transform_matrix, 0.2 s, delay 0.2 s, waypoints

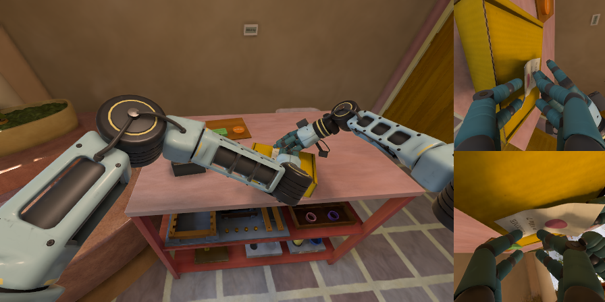R 646 -97 105, 11 69 -72, -92 35 20, 20, tips 19 -17 131, 19 19 131, -19 18 131, -19 -18 131. L 565 -105 109, 84 -13 -53, 52 -8 85, 20, tips 18 18 131, 19 -18 131, -19 -19 131, -19 18 131. Base. Head 10 41. Camera 134 14 512, 74 13 -66, 17 -99 0
right matrix: -0.387 -0.916 0.109 0.646 -0.637 0.351 0.687 -0.097 -0.667 0.196 -0.719 0.105; gripper: 0.020; thumb: 0.019 -0.017 0.131; index: 0.019 0.019 0.131; middle: -0.019 0.018 0.131; ring: -0.019 -0.018 0.131
left matrix: 0.154 0.521 0.839 0.565 0.988 -0.080 -0.132 -0.105 -0.001 0.850 -0.528 0.109; gripper: 0.020; thumb: 0.018 0.018 0.131; index: 0.019 -0.018 0.131; middle: -0.019 -0.019 0.131; ring: -0.019 0.018 0.131
base: 0.000 0.000 0.000
head: 0.171 0.715

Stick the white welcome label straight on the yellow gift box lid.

right matrix: -0.390 -0.915 0.103 0.646 -0.636 0.349 0.689 -0.097 -0.666 0.203 -0.718 0.098; gripper: 0.031; thumb: 0.021 -0.029 0.134; ring: -0.019 -0.017 0.131
left matrix: 0.157 0.527 0.835 0.559 0.988 -0.084 -0.133 -0.104 0.000 0.846 -0.533 0.107; middle: -0.019 -0.017 0.132
